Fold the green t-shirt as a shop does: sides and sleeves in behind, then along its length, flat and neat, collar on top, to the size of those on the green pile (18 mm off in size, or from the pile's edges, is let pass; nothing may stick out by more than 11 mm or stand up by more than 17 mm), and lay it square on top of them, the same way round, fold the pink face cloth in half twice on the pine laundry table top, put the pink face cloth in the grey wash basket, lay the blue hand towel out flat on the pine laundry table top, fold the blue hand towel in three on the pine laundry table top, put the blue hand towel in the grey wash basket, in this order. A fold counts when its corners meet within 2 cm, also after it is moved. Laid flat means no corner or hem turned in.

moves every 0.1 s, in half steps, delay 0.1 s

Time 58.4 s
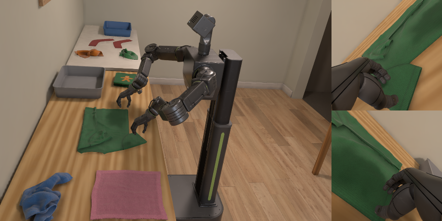C527 R455729698500600500401500488033t513517604i518562605m503562605r490563602l476565592e494659771 L485729623500600500599500512033t513483604i517438605m504438605r490437602l477436592e526659555

hold
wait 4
L500500500
hold
hold
L502500500
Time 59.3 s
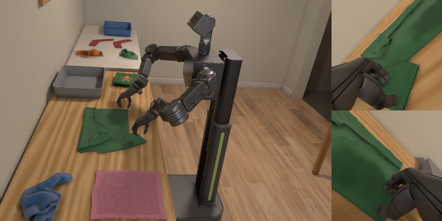C527 R455730698500600500401500488033t513517604i518562605m503562605r490563602l476565592e494660771 L486730623500600500599500511033t513483604i517438605m504438605r490437602l477436592e526660555

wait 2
R500508502 L500508498
R501518504 L498518499498500500500
R499530506 L495530497
R499534506 L495534495
R499532506 L495532495
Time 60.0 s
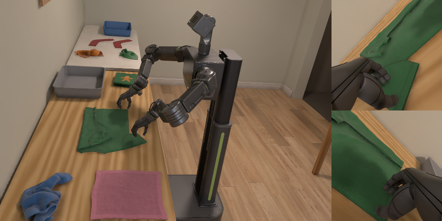C527 R455733698500600500401500488033t513517604i518562605m503562605r490563602l476565592e494661771 L485733622500600500599500511033t513483604i517438605m504438605r490437602l477436592e526662556

R501528506 L495528497
L498518499
R502506501
hold
hold
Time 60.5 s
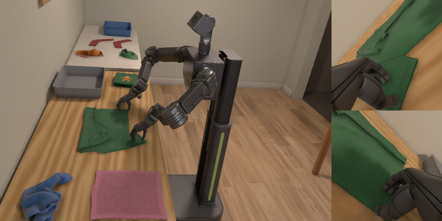C527 R455738699500600500401500488033t513517604i518562605m503562605r490563602l476565592e495664770 L484738622500600499599500511033t513483604i517438605m504438605r490437602l477436592e526664557

hold
R502502500 L502502500
R502504500 L502504500
R502506501 L502506501
R502506501 L502506501
R500506502
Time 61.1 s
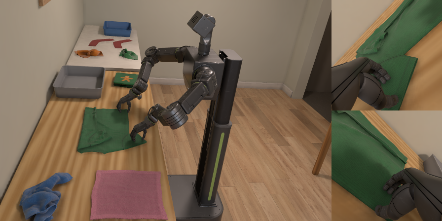C527 R455739699500600500401500488033t513517604i518562605m503562605r490563602l476565592e495664770 L484739622500600500599500511033t513483604i517438605m504438605r490437602l477436592e526665557

R500504500 L502504500
R502506500 L502506500m499500500
Rt500502500i500498500m500498500r500498500l500498500 Lt500499500i500502500m499502500r500502500l500501500
R500504500502500500500t500506499i500497499m500499500r500494500l500494500 Lt500494500r500505500l500505500
R498504500t501513498i500493499m500498500 L498504500t501488498i500506499m500503499r500505500
